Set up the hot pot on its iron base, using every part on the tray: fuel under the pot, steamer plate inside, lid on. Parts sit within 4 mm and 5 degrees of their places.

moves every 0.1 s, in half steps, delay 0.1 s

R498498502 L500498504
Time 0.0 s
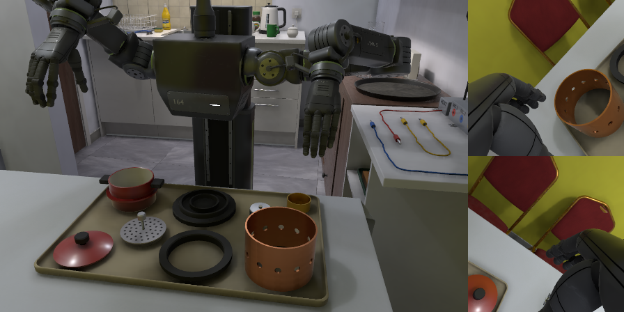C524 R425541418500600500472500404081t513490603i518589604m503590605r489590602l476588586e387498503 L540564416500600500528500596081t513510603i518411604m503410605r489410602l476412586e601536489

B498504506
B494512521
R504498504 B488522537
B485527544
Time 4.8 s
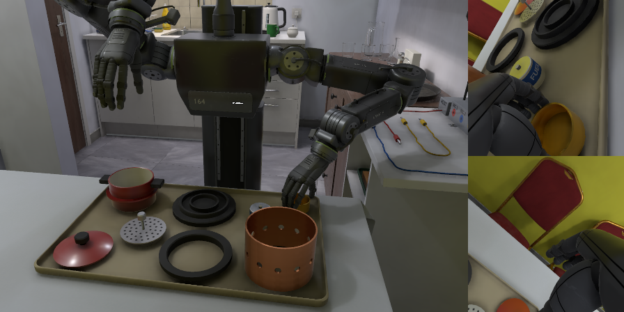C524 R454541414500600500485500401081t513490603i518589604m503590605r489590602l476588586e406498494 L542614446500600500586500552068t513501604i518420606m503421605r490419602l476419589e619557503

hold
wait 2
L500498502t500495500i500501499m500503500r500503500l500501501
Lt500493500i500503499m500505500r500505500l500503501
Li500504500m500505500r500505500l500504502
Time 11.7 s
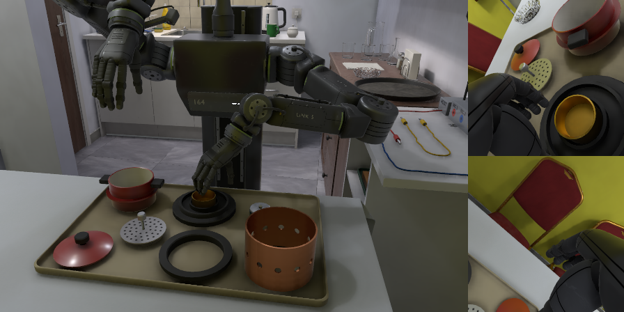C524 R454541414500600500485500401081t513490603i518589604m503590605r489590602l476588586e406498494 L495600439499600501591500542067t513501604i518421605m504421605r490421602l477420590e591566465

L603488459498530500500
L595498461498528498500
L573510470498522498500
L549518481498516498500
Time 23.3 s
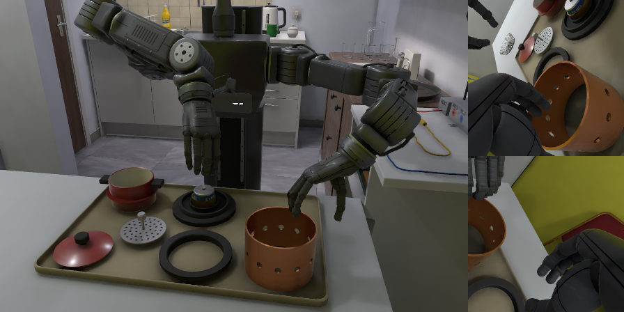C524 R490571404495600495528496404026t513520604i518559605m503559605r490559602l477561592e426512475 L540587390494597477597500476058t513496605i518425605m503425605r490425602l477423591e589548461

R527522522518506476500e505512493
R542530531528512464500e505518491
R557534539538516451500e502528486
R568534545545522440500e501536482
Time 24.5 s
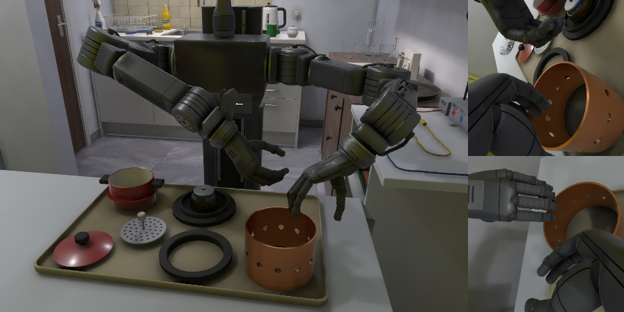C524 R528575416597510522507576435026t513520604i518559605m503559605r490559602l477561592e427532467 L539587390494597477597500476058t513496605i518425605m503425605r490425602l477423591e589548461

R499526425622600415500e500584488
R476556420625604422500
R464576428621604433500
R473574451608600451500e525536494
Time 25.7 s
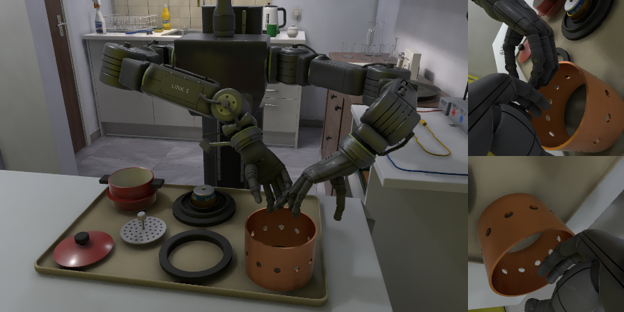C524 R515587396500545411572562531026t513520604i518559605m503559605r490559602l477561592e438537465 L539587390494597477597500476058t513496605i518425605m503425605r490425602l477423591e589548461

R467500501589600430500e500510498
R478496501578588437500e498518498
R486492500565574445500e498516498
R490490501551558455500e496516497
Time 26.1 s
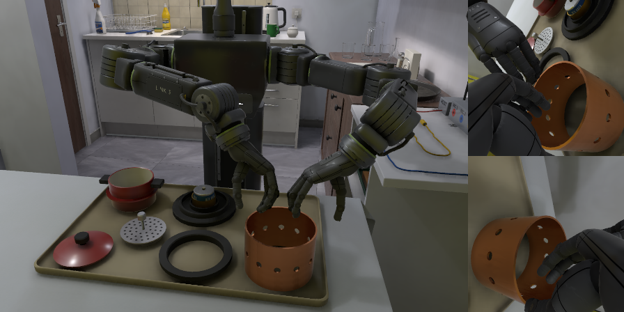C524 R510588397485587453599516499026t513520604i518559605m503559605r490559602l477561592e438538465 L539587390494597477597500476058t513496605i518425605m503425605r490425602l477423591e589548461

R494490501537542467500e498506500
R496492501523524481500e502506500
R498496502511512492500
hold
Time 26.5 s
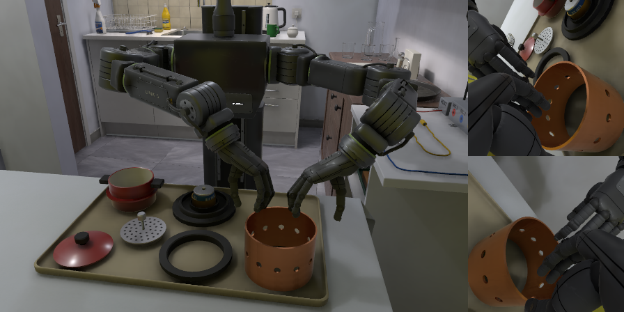C524 R509587398494597477597500476026t513520604i518559605m503559605r490559602l477561592e437539465 L539587390494597477597500476058t513496605i518425605m503425605r490425602l477423591e589548462

hold
hold
R499520504498498500500 L497518504t500497500i500502500m500503500r500503500l500506501
R499542504 L499540504t500492500i500508500m500508500r500508500l500511501
R500558502 L500556502t500488500i500511500m500512500r500512500l500514501
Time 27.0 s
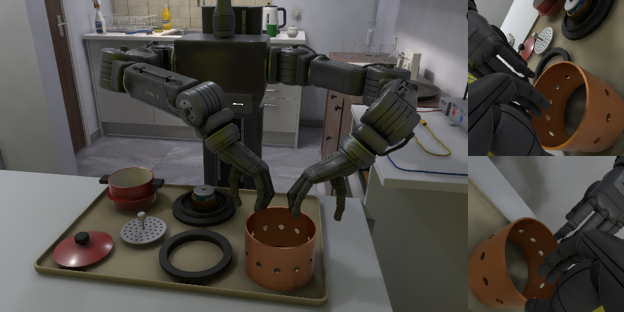C524 R509589398494597477597500476026t513520604i518559605m503559605r490559602l477561592e437541464 L539589390494597476597500476056t513495605i518426605m503427605r490426602l477427591e589549462

R498560502 L500560502t500489500i500511500m500512500r500512500l500510500
R497550504 L498550502t500497500i500504500m500501500r500505500l500502500
R497538504 L497538504t500495499i500503499m500501499r500505500l500502500
R497522504 L497522504t499500500i500503500m500503500r500502500
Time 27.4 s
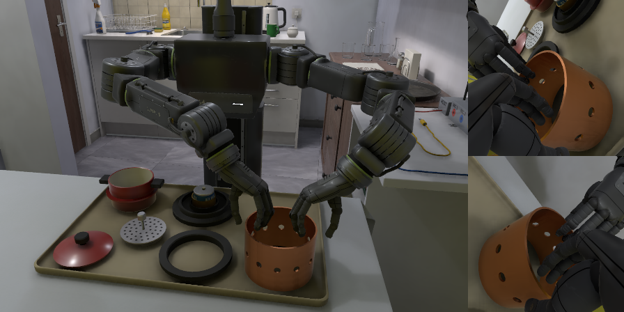C524 R509599398494597477597500476026t513520604i518559605m503559605r490559602l477561592e437546464 L539599390494597477597500476036t513485605i518437606m503436606r490438602l477437592e589554462

L499508504t500496500i500504500r500503500
Lt500499500i500501500m500502500
Lt501492499i500503499m500501499
Lt500498500i500501500m500501500
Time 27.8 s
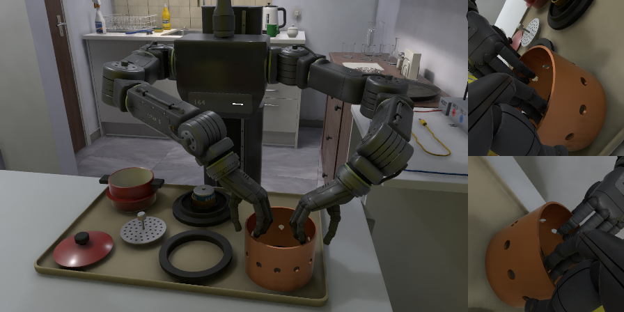C524 R509601398494597476597500476026t513520604i518559605m503559605r490559602l477561592e437547464 L540601390494597477597500476029t513482604i518440605m503440605r490441602l477439592e589554462

Rt500502500i500498500m500497500r500497500l500497500 Lt500495499i500503500m500502500r500504500l500505500
Rt500504500i500496500m500495500r500495500l500495500 Lt500500501i500500501r500502500l500502500
Rt500504500r500495500l500495500 Lt500497500i500504500m500505500r500505500l500505500
Rt500504500i500496500m500495500r500495500l500495500 Li500505500r500505500l500506500
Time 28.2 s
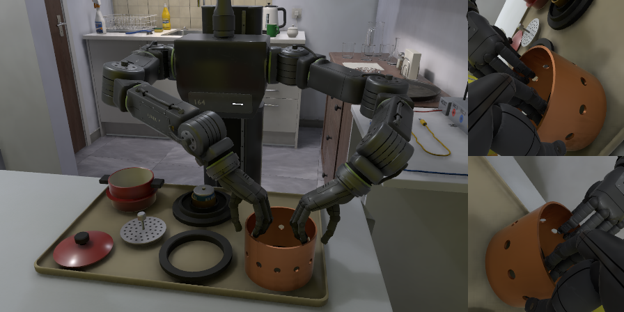C524 R509601398494597476597500476023t513521604i518557605m503557605r490557602l477558592e437547464 L540601390494597477597500476023t513478604i518442605m503441605r490443602l476442592e589554462

Rt500503500i500496500m500495500r500495500l500495500 Lt500496500i500506500m500505500r500505500
Rt500503500i500496500m500495500r500495500l500495500 Li500505500m500505500r500505500l501506500
Rt500504500i500496500m500495500r500494500l500495500 Lt500497500i500505500m500505500r500505500l501506500
Ri500496500m500495500r500494500l500495500 Lt500496500i500505500m500505500r500505500l500506500
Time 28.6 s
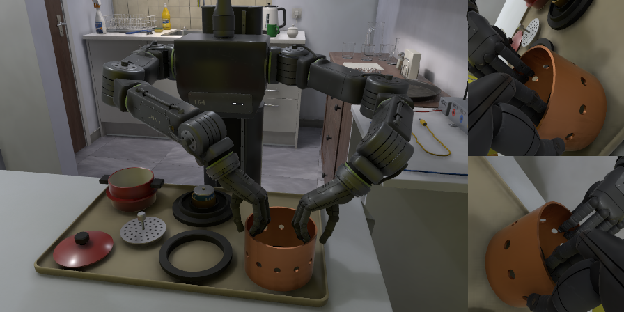C524 R509601398494597476597500476012t513526604i518552605m503550605r490550602l477551592e437547464 L540601390494597477597500476014t513474604i518449605m503448605r490449602l477449592e589554462

Rt499504500i500496500m500495500r500494500l500495500 Lt500496500i500505500m500505500r500506500l500506500
Rt499504500i500496500m500495500r500495500l500497500 Lt500496500i500505500m500505500r500506500l500501499
Rt500504500i500495500m500495500l501500500 Lt500496500i500506500m500505500
Rt500501500i500495500m500497500r500499499 Lt500495500m500505500r500501499
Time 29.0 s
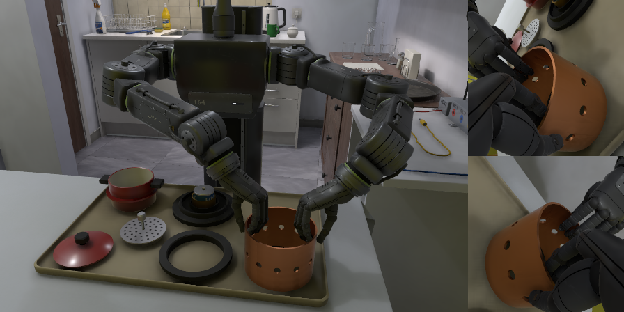C524 R509601398494597476597500477004t513530604i518548605m503545605r489545603l476548592e437547464 L539601390494597477597500476005t513471604i518454606m503453605r490455603l477452593e589554462

Rm500499500r500498499l501499500 Lt500493498i500504498m500502499r500503499l500501500
Rt502517493i499493496m500496497r501496498l500498499 Lt502477490i499512494m500505497r501505498l500501500
Rt504532484i499486492m501491495r501495498 Lt505465478i498520488m501509494r501507497l500502500
Rt507540473i498481488m501488493r501493497l500497499 Lt506462474i497522487m501510494r501509496l500503499
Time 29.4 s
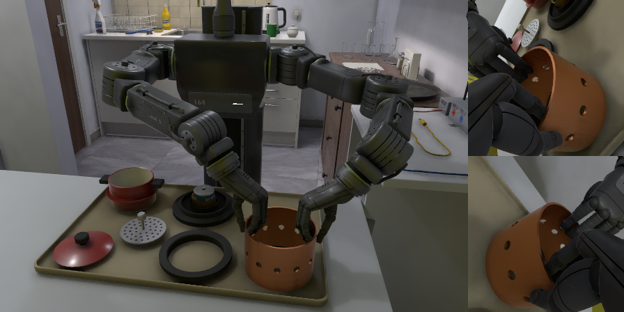C524 R509601398494597476597500477000t513532604i517543605m503542605r489544603l477548592e437547464 L539601390494597476597500476000t513467604i518457605m503457605r489455603l477452592e589554462

R499496504t506538474 L497496504t506462474i497523487m501511494
R499482504t506538474i500481489m500488493r501492496 L497484504l500503499e495488493
R495468507 L495468507
R483448522l500497499 L482448524m502509495l501503499
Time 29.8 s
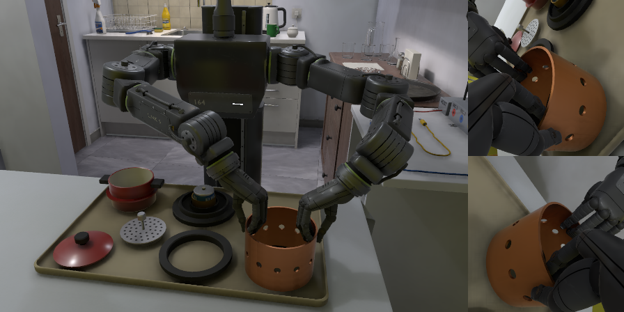C524 R509600398494597476597500477000t513533604i518542604m504542605r489544603l477548592e437546464 L539600390494597477597500476000t513467604i518458605m501458604r488456603l477453592e589553462

R465436543498500498500e442450508 L467434546
R446432567498498498500e412438519 L447432571500496500500
R431434585500496500500 L432434589500494500500
R423442596 L424442600
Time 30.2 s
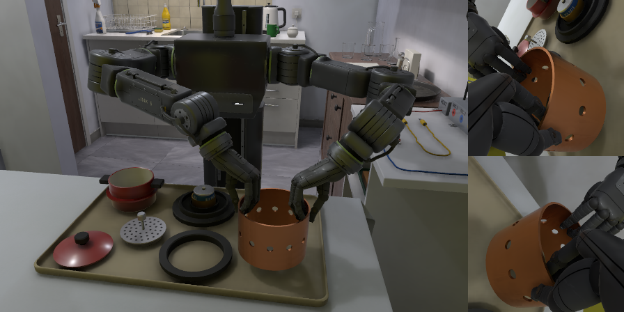C524 R505591403495597475598500478000t513533604i517542604m504542605r489544602l477547592e428539466 L535591396495597476597500476000t513467604i518458605m501458604r488456603l477453591e593549464

R418450601502496500500 L420450605500494502500e523472522
R418458603 L419460607502494502500
R416464605502496498500e396468563 L417466609502494502500t505461474r502509496l499502500
R416470605502496498500e401476568 L417472611502494500500
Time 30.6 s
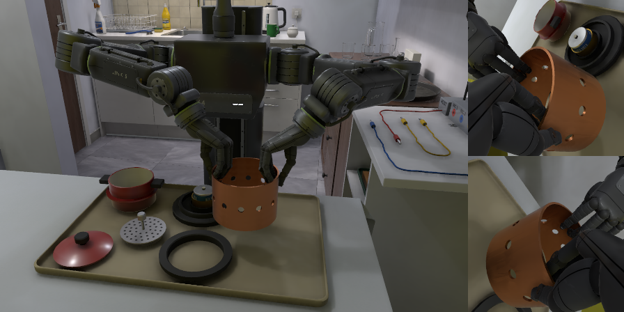C524 R489582422495597475598500481000t513533604i517542604m504542605r489544602l477547592e404529477 L520582416496597476598499480000t513467604i518458605m502458604r488456603l477453591e599544469

R416478605502496500500e404484575 L417478611502494500500
R420488601502496500500i499482490e412496576 L422488606502494502500m503509495l500503499
R426500592e422506573 L427500594502494502500
R445514571502498500500e441512556 L445514573
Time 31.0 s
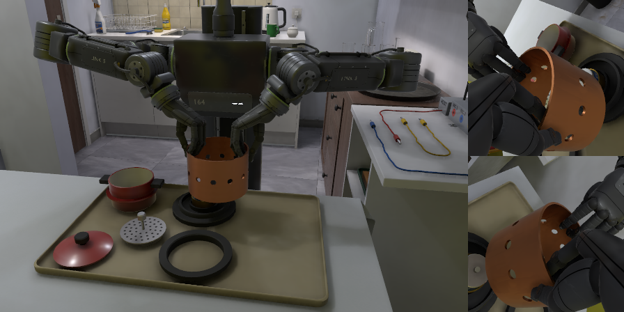C524 R475578440496597475599500484000t513533604i517542604m504542605r489544602l477547592e388527490 L506578435497597476598499483000t513467604i517458605m502458604r488456603l476454592e597540468

R463524547 L464522549
R482520526 L482518526
L494510511
L499502504500498502500
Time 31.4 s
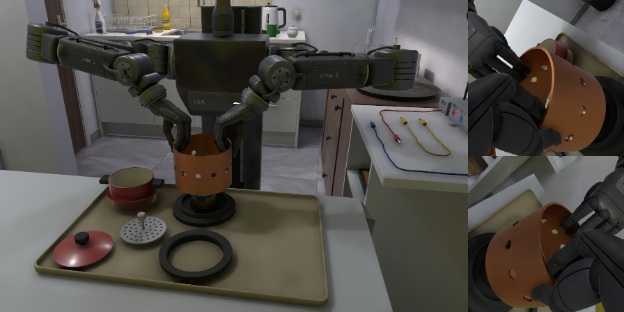C524 R469582447496597476599500486000t513533604i517542604m504542605r489544602l477547592e383529495 L499582443497597476599499484000t513467604i517458605m503458604r488456603l476454592e595540466

hold
R500498502
R500500502 L500500502
R500512502 L500512502
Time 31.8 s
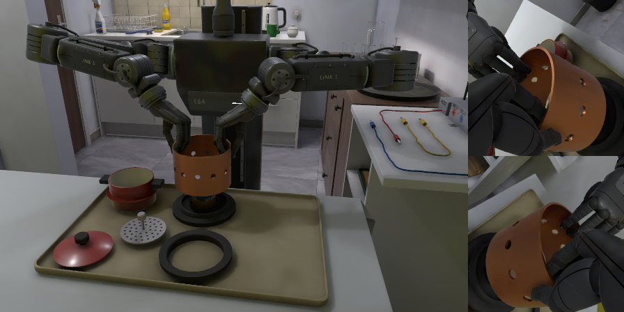C524 R469582448496597476599500486000t513533604i517542604m504542605r489544602l477547592e383529495 L499582443496597476599500484000t513467604i517458605m503458604r488456603l476454592e595540467

R502528502498502498500 L502526500500496500500
R502544502 L502544502
R502554502 L502554502
R500554502 L500554502
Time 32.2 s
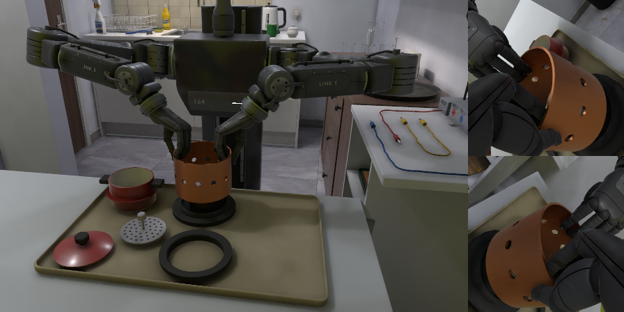C524 R469589447497597476599500485000t513533604i517542604m504542605r489544602l477547592e383532494 L500589443497597476599500485000t513467604i517458605m503458604r488456603l477453592e595543466

R500548502e501518492 L500548502t505461473i498521488r503510495l501504499
R500536502e507512491 L500536502
R500526502 L500526502
R500514502 L502514502m502508495r501509496l500504499
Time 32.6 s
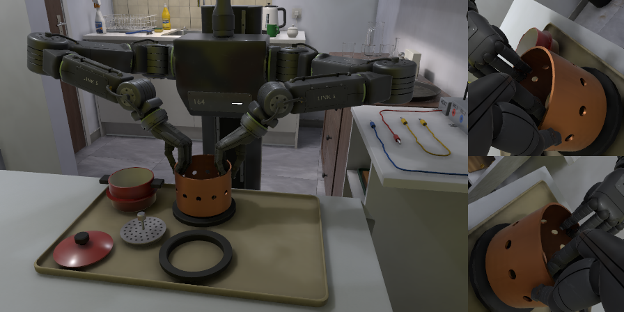C524 R469596447497597476599500485000t513533604i517542604m504542605r489544602l477547592e383535492 L500596443497597476599500485000t513467604i517458605m503458604r490456603l477454592e595546466

Rt505538475i499483491r502492496
hold
L500498502m498506497r502510495
hold
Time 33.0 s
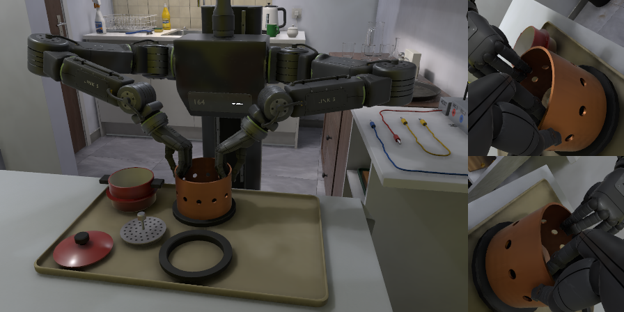C524 R469597447497597476599500485000t513533604i518542604m504542605r489544602l477547592e383535492 L500597443497597476599500485000t513467604i518458605m507458604r488456603l477454592e595547466

L500498502
Ll501505498
hold
R502498500 L502498500
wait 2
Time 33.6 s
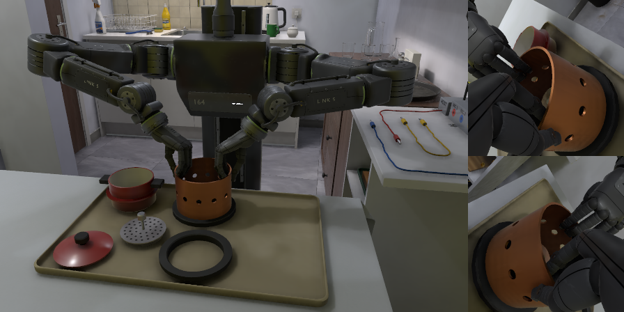C524 R469597447497597476599500485000t513533604i518542604m504542605r489544602l477547592e383535492 L500597443497597476599500484000t513467604i517458605m505458604r488456603l477454592e595547466

hold
hold
R500500502t501521490i499491496m500494496r501496498l500498500 L500500502500500500500t502478490i499511495m500503499r502506498l501502499
R500502502t500499500i500499500m500499500r500499500l500500501 Lt500499500i500501500m500501500r500501500l500501500
Ri500501500m500501500r500501500l500501500 Lt500501500i500499500m500499500r500499500l500499500
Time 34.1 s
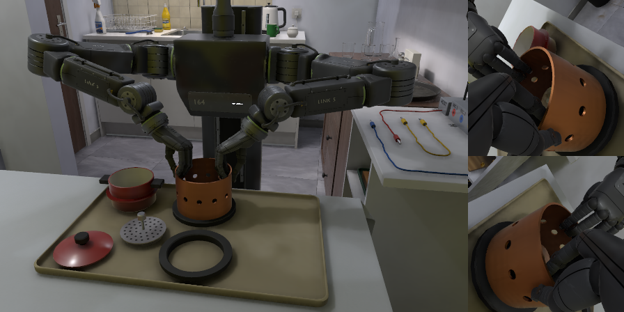C524 R469598447497597476599500485000t513532604i517543605m503542605r489544603l477548592e383535492 L500597443497597476599499484000t513468604i517457605m505458605r489456603l477454592e595547466

Rt500499500i500502500m500502500r500502500l500502500 Lt500501500i500499500m500498500r500498500l500498500
Rt500499500i500502500m500502500r500503500l500502500 L502502500t500501499i500498499m500497499r500497500l500498500
Rt500498500i500503500m500503500r500503500l499503500 Lt500502500i500497500m500497500r500497500l500498500
Rt500492500i500509500m501511500r500508499l500505499 Lt500508500i500489500m500491501r500489499l500492500
